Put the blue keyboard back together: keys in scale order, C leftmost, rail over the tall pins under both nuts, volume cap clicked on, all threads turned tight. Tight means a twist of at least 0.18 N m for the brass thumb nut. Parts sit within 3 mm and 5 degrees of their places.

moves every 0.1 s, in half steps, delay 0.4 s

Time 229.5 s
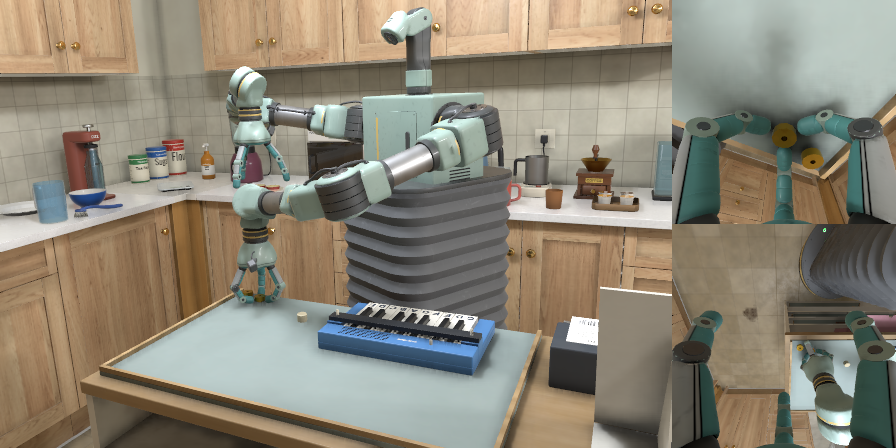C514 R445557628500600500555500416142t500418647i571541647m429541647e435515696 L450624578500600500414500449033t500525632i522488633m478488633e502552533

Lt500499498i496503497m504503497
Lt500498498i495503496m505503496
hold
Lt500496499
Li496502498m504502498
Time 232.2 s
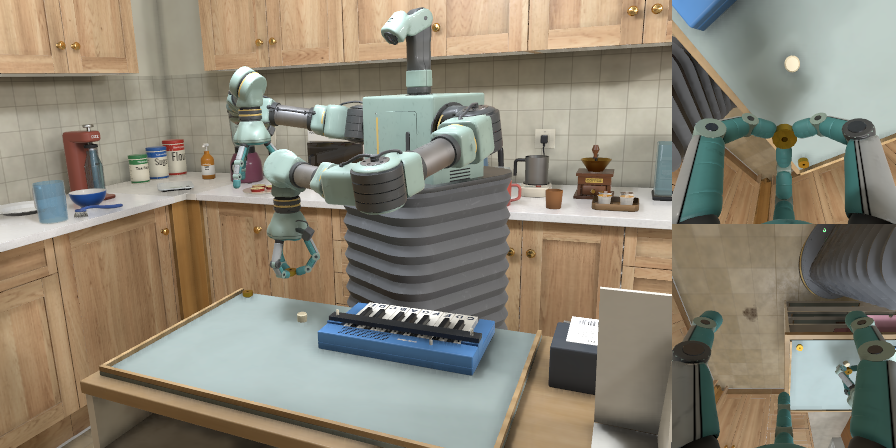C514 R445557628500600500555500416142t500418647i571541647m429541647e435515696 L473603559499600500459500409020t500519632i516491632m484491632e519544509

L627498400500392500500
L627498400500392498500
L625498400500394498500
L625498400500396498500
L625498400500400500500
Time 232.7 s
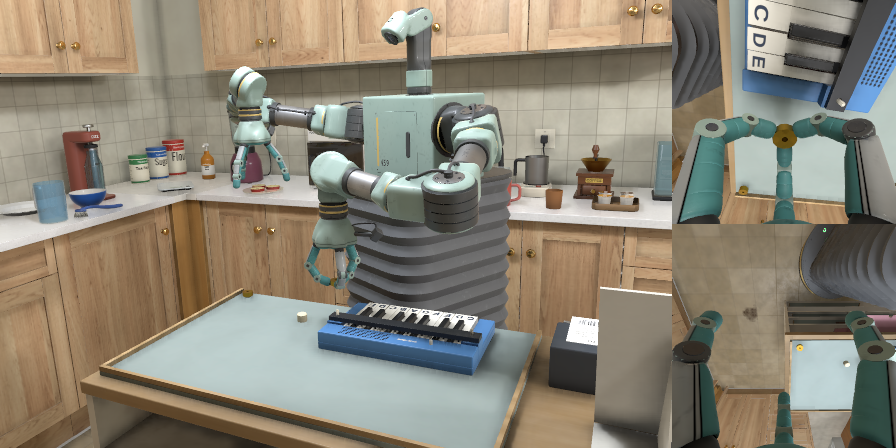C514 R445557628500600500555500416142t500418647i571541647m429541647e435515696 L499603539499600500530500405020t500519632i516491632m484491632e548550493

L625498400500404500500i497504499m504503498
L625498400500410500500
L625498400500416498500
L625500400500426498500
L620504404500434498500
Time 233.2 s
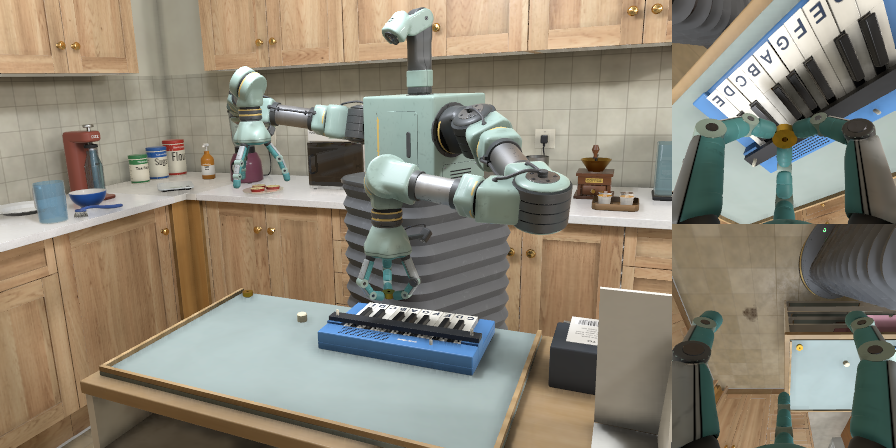C514 R445557628500600500555500416142t500418647i571541647m429541647e435515696 L524603518500600500587500451020t500519632i516491632m484491632e584550487

L598516422498452500500
L571526445498466500500
L540524471
hold
hold
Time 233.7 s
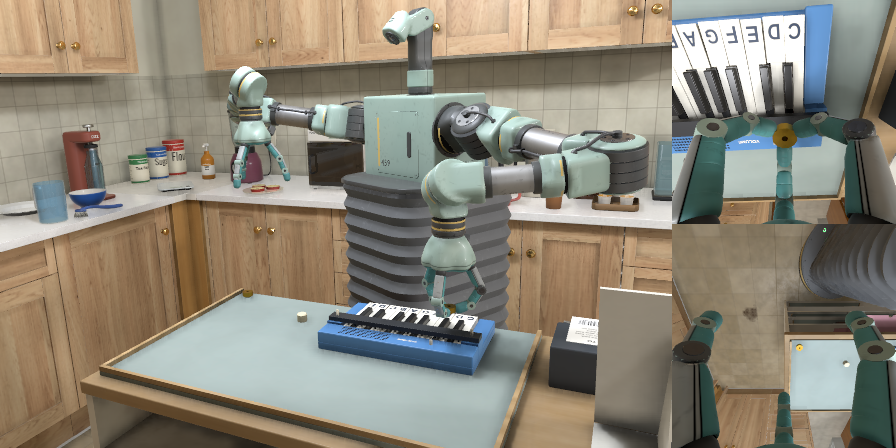C514 R446557628500600500555500416142t500418647i571541647m429541647e435515696 L550604498500600500600500504020t500519632i516492633m484492632e617536493

hold
L500496502500500500500
hold
hold
L500500502
L500502502i496503497
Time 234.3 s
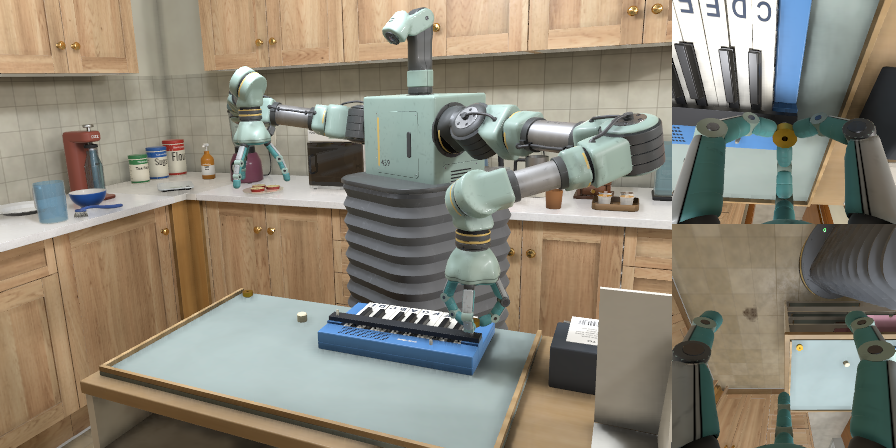C514 R446557628500600500555500416142t500418647i571541647m429541647e434515696 L557608492500600500599500515020t500519632i516492633m484492632e624529496

L501504504
L503502503
L501500504
L501500504
L499500502
hold
L500500500
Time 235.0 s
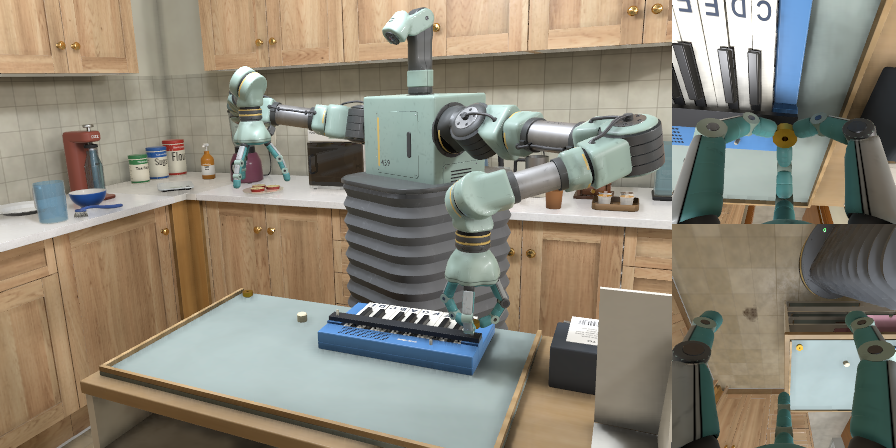C514 R446557628500600500555500416142t500418647i571541647m429541647e435515696 L556608492500600500599500515020t500519632i516492633m484492632e624530496

L504500501
L502500501
L503502503
hold
hold
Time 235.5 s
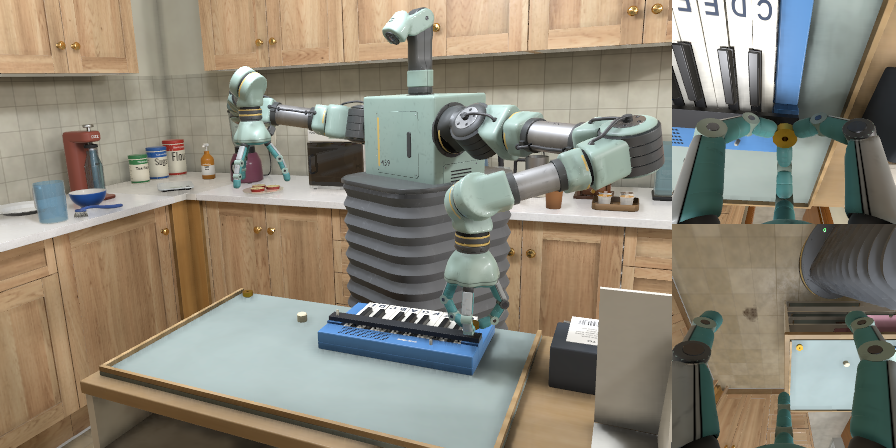C514 R446557628500600500555500416142t500418647i571541647m429541647e435515696 L556609492500600500599500515020t500519632i516492632m484492632e624530496

hold
hold
hold
L501498504
L501498506
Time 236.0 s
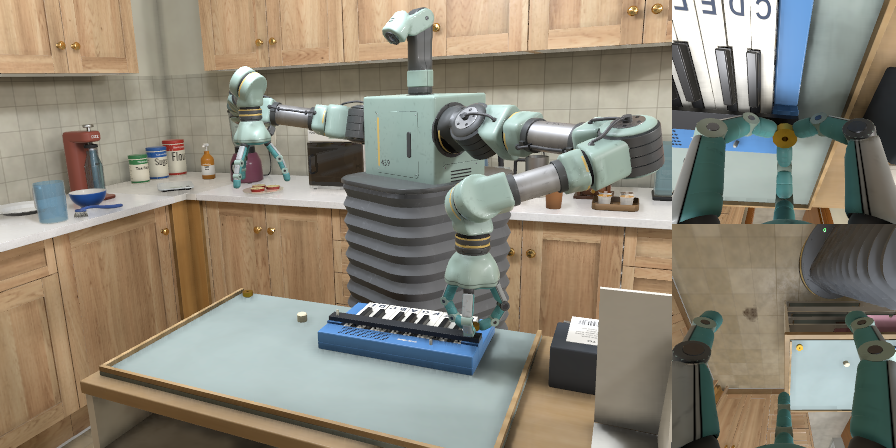C514 R446557628500600500555500416142t500418647i571541647m429541647e435515696 L556610492500600500599500515020t500519632i516492632m484492632e624530496

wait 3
L501500504t500495498i495504497m505504497
L501504504500508500500t500495497
L501504504500546500500
L501502504500590500500
L501498506500626500500t500496498
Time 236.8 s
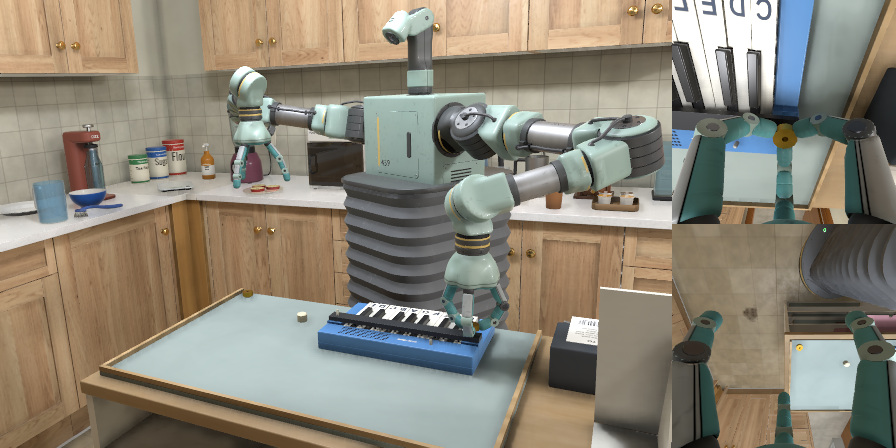C514 R446557628500600500555500416142t500418647i571541647m429541647e435515696 L556610492500600500599500515020t500519632i516492632m484492632e624530496

L501498504500642500500
L501498504500646500500
L501498504500648500500
L501498504500648500500
L500498502500648500500
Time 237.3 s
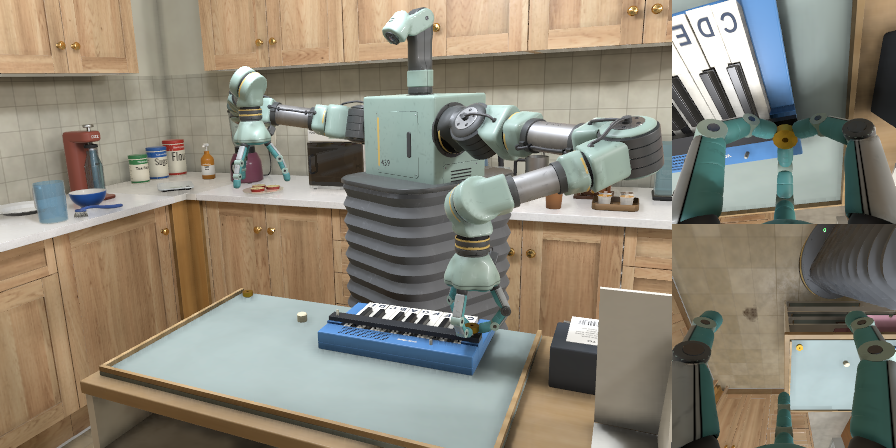C514 R446557628500600500555500416142t500418647i571541647m429541647e435515696 L556610492500600500597500477020t500519631i515491632m484492632e624530496

L500498502500648500500
L500498502498648500500
L500498502499648502500i497505497
L500498502498648500500
L499498502500648500500
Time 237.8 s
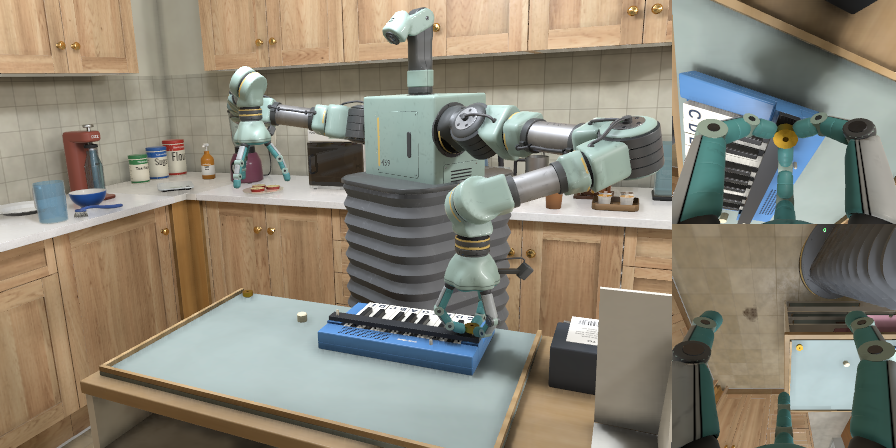C514 R446557628500600500555500416142t500418647i571541647m429541647e435515696 L556610493500600500529500404020t500519632i515491632m484493632e624530496

L499498502500648500500
L499498502500648500500
L499498502500648500500i494505496m505503496
L499498502498648500500
L499498502500648500500
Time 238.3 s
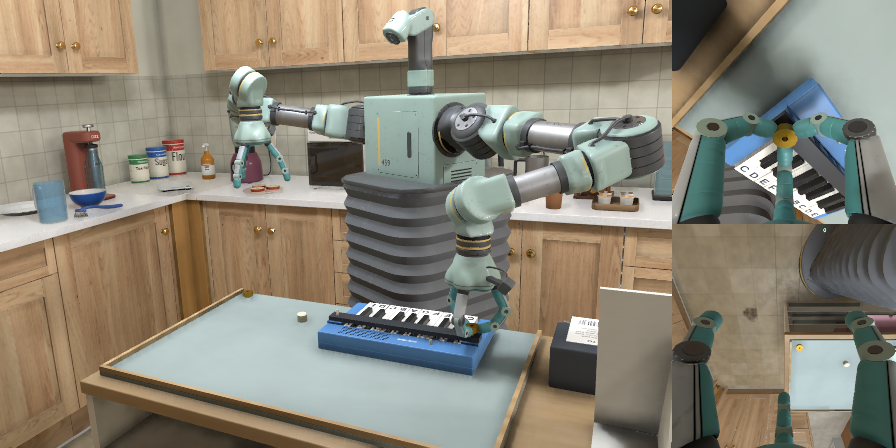C514 R446557628500600500555500416142t500418647i571541647m429541647e435515696 L557610493500600500432500426020t500519632i516492632m485492632e624530496

L499498504500648500500
L499498504500648500500
L497496505500648500500
L497496505500648500500
L497496505500648500500
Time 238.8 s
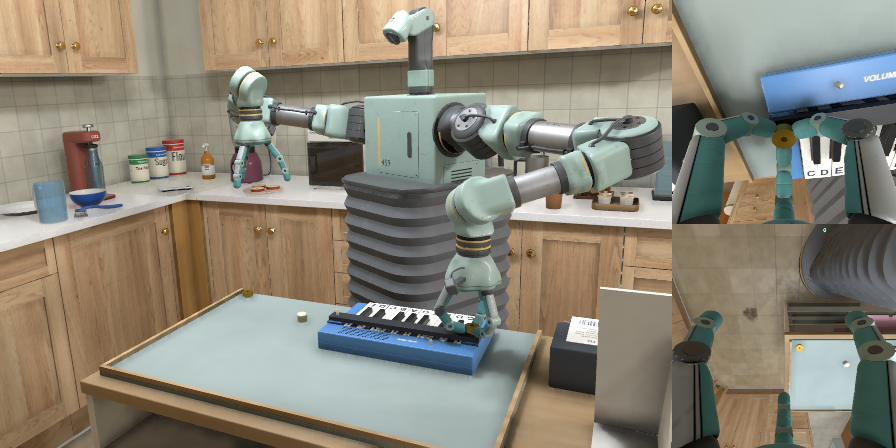C514 R446557628500600500555500416142t500418647i571541647m429541647e435515696 L557611492500600500402500521020t500518631i516491632m485491632e624530496

L500498506500648500500
L500498506500648500500
L500496506500648500500
L500496506500648500500
L500496506500640500500
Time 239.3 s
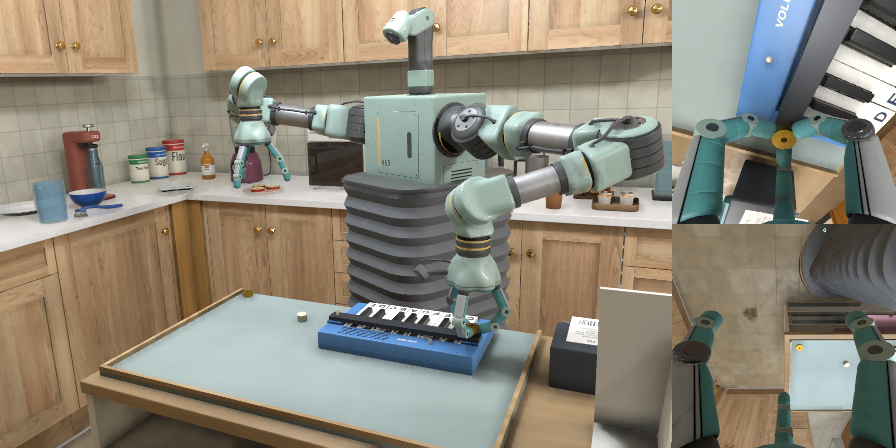C514 R446557628500600500555500416142t500418647i571541647m429541647e435515696 L557611492500600500469500595020t500518631i515491632m484491632e624530496

L500496506500600500500
L501496506500556500500
hold
Li497506497
hold
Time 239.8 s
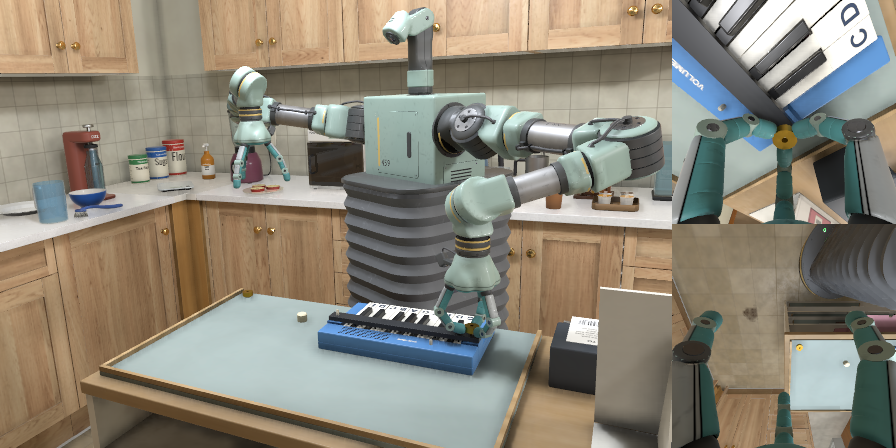C514 R446557628500600500555500416142t500418647i571541647m429541647e435515696 L556611492500600500566500575020t500518631i515491632m484491632e624530496

hold
L501498506t500498499i498503499m503502499
L501498506500490500500t500499500i499500500m500501500
L501498506500452500500t500502500i501499500m499499500
L501498506500406500500t500503500i503499500m498499500
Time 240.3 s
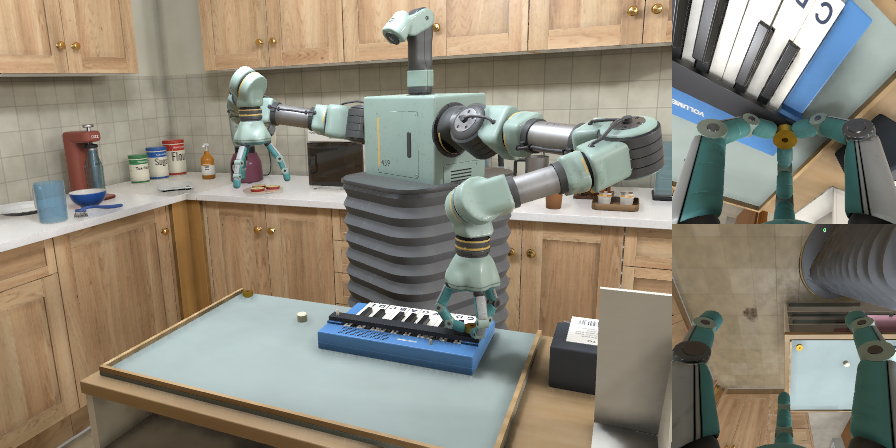C514 R446557628500600500555500416142t500418647i571541647m429541647e435515696 L556611492500600500582500557020t500519631i515491632m484492632e624530496

L501498504500372500500t500504500i503499500m497499500
L501498504500358500500
L500496502500354500500t500501500m499500499
L502496501500352500500
L502496501500352500500
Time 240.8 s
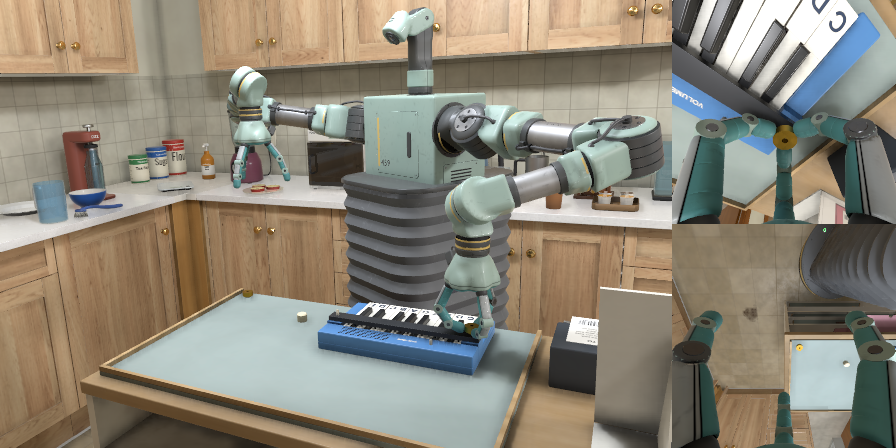C514 R446557628500600500555500416142t500418647i571541647m429541647e435515696 L556611492500600500569500572024t500520632i516490632m482490633e624530496

L502498501500354500500i502499500
L500498502500354500500m500499501
L500498502500354500500
L500496502500352500500
L502496501500352500500t500501501
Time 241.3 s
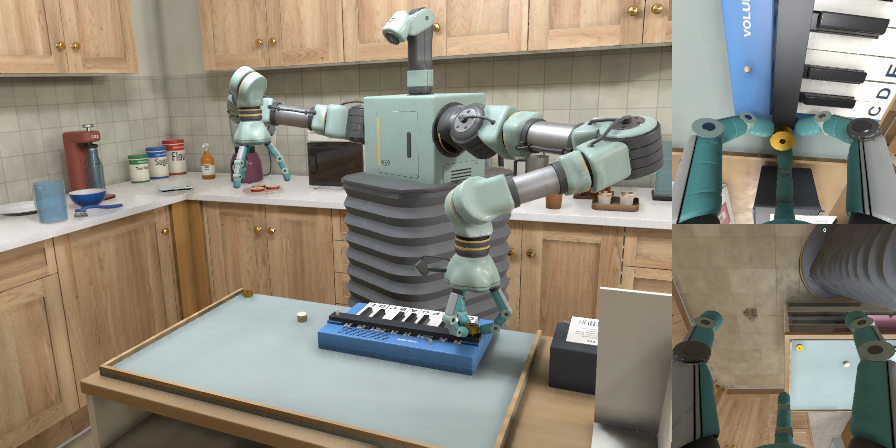C514 R446557628500600500555500416142t500418647i571541647m429541647e435515696 L556611493500600500475500597028t500523632i518490633m480490632e624530496

L503496503500352500500
L503498503500354500500
L500498502500354500500
L500498502500354500500
L500498502500354500500
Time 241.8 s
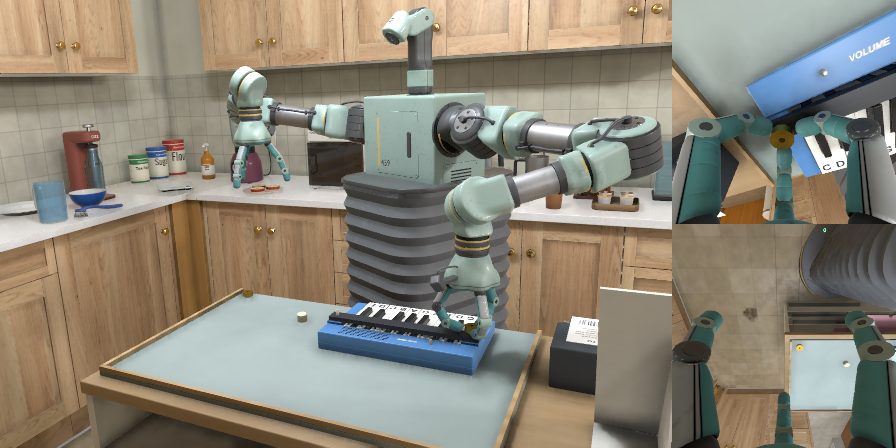C514 R446557628500600500555500416142t500418647i571541647m429541647e435515696 L556611493500600500404500527030t500523632i520489633m480489633e624530496

L500498502500354500500
L500498502500352500500
L500496502500352500500
L503496503500352500500
L503496503500354500500
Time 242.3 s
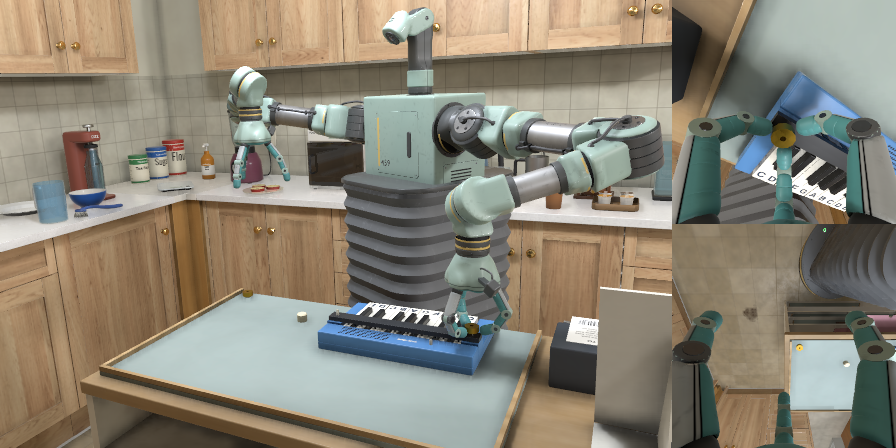C514 R446557628500600500555500416142t500418647i571541647m429541647e435515696 L556611493500600500427500431030t500524633i520489633m480489633e624530496

L502498501500354500500
L500498502500354500500
L500498502500354500500
L500498502500352500500t500495500i496502500m504502500
L500498502500352500500m505502500
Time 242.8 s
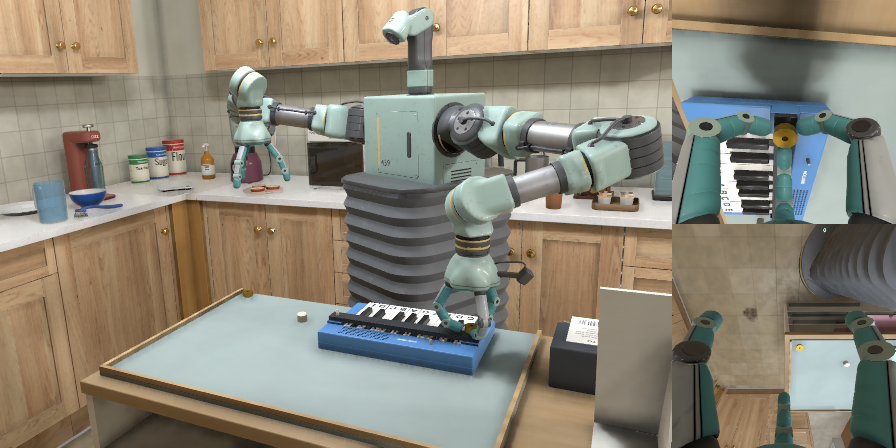C514 R446557628500600500555500416142t500418647i571541647m429541647e435515696 L556610493500600500522500402030t500524633i520489633m480489633e624530496

L502498501500360500500t500495500i496502500
L503496503500400500500t500500499i499501499m501501499
L503496503500452500500t500499498i497502498m503503497
L503496503500526500500t500497497i495503496m505505495
L503498503500586500500t500497498i496502497m505504496
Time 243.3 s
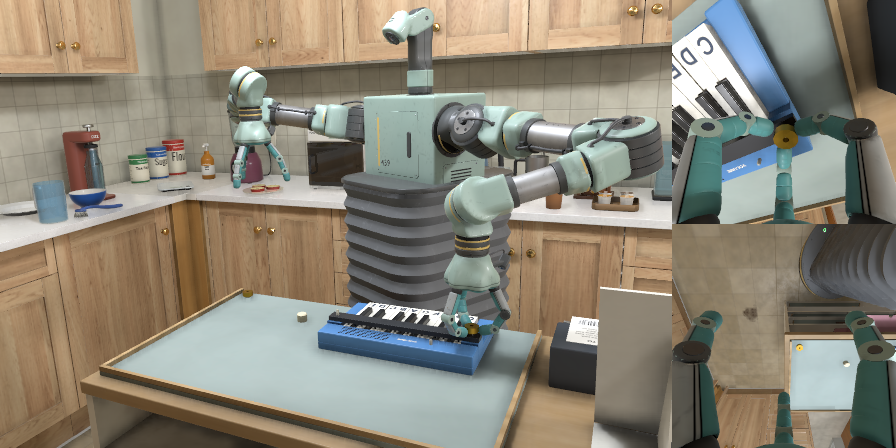C514 R446557628500600500555500416142t500418647i571541647m429541647e435515696 L556611493500600500595500469025t500521633i518490633m482490633e624531496

L503496503500626500500t500496499i497502498m505504497
L503496503500642500500
L503496503500646500500i497503498
L502496501500646500500t500496498i496504498m507504496
L500496502500646500500
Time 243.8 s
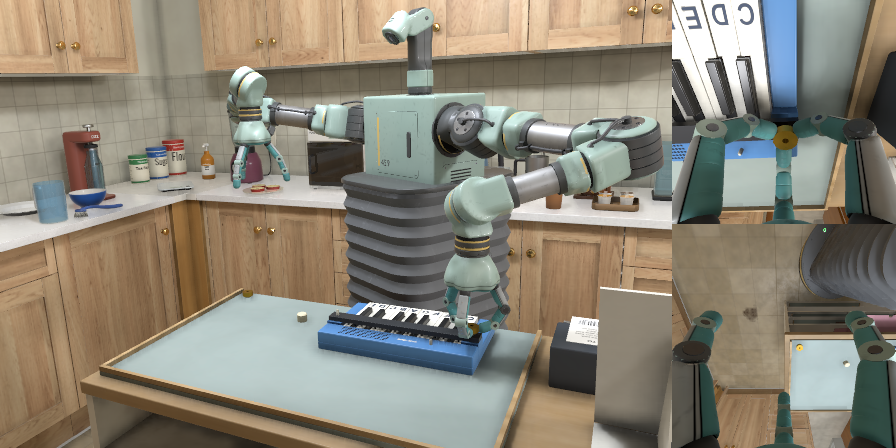C514 R445557628500600500555500416142t500418647i571541647m429541647e435515696 L556611493500600500600500493021t500519631i514491631m484491632e624531496

L500496502500646502500
L500496502500648502500i496504497
L500496502500648502500
L500496502498648500500
L501496504498648500500
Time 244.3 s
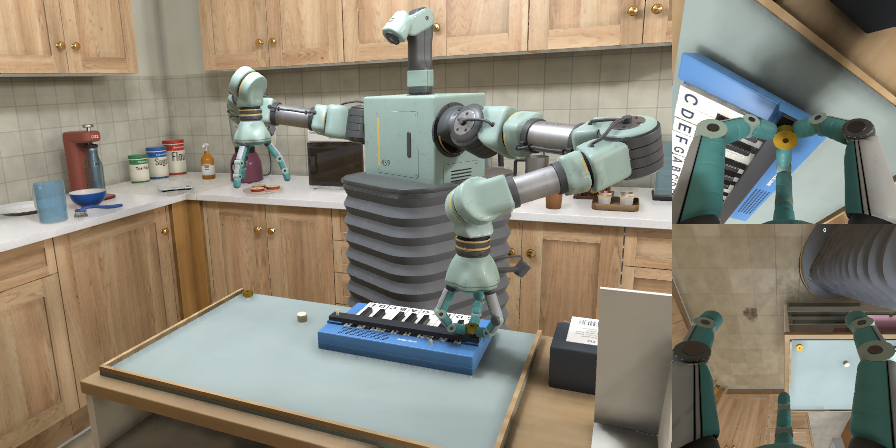C514 R446557628500600500555500416142t500418647i571541647m429541647e435515696 L557611493500600500547500412020t500519632i514491631m484491632e624530496

L499496504498648500500
L499496504500648500500
L499496504500648500500
L499496504500648500500
L499496504500646500500
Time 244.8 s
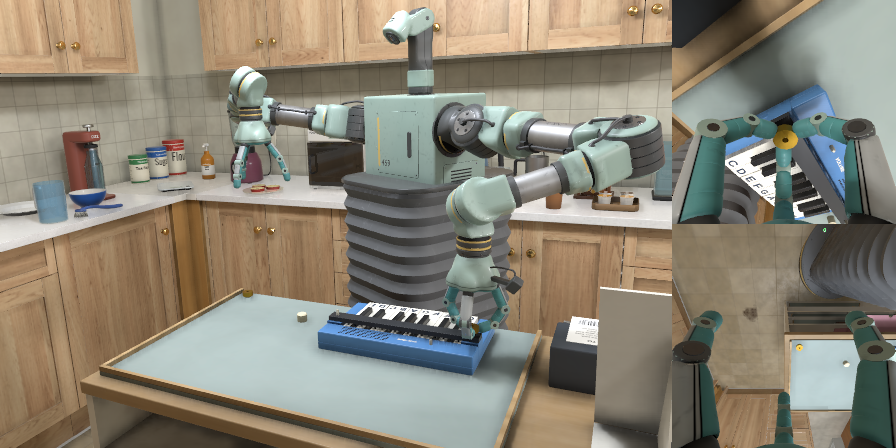C514 R446557628500600500555500416142t500418647i571541647m429541647e435515696 L557611492500600500448500414020t500519632i515492631m485491632e624530496

L500496506500646500500
L500496506500646500500
L500496506500648500500
L500496506500648500500i494504496m505505496
L500496506500648500500
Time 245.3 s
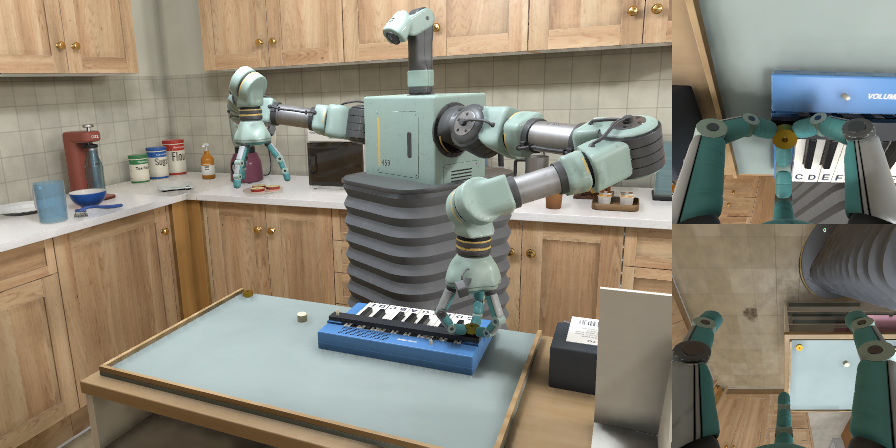C514 R446557628500600500555500416142t500418647i571541647m429541647e435515696 L557611492500600500400500501020t500519632i515491632m485490632e624530496

L501496506500648500500
L502496508500648500500
L502496508500648500500
L502496508500648500500
L501496506500648500500
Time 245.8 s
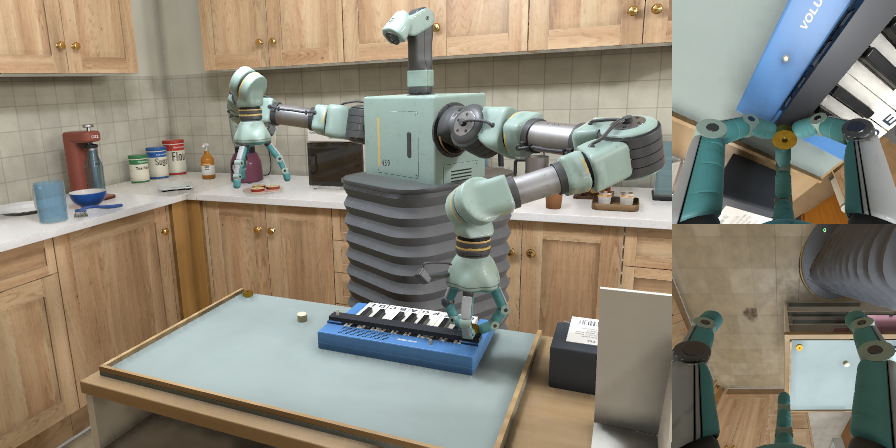C514 R446557628500600500555500416142t500418647i571541647m429541647e435515696 L556611492500600500450500587020t500519632i515491632m485490632e624530496

L503496505500640500500
L503496505500600500500
L503496505500556500500
hold
hold
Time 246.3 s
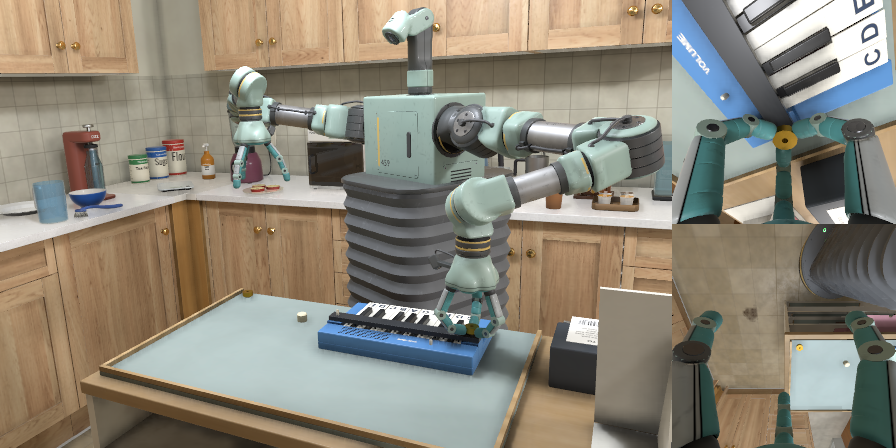C514 R446557628500600500555500416142t500418647i571541647m429541647e435515696 L556611492499600500550500587020t500519632i514491631m484490632e624530496

hold
hold
Lt500498499i498503498m503502498
L503496505500490498500t500501500i499500500m501500500
L503496505500450498500t500502500i501499500m499499500
